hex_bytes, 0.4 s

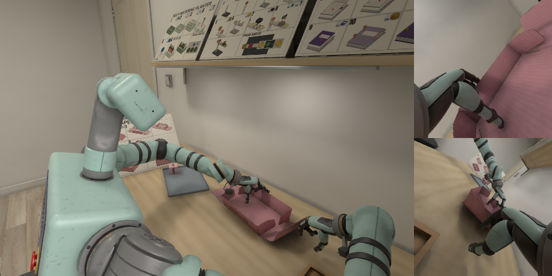R 296 514 533, -13 97 21, -51 -25 83, 28, tips 13 12 105, 13 68 106, 5 37 62. L 196 524 787, 39 92 6, -91 39 -14, 59, tips 13 9 104, 13 -89 104, 5 -37 63. Base. Camera 1314, -1 32 95, 100 2 0

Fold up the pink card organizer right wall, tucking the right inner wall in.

85C9A090184B7ED831A5E8008008008008008008008008008528027E885F8CE9B41CD80481D7F5800800800800800800800800800
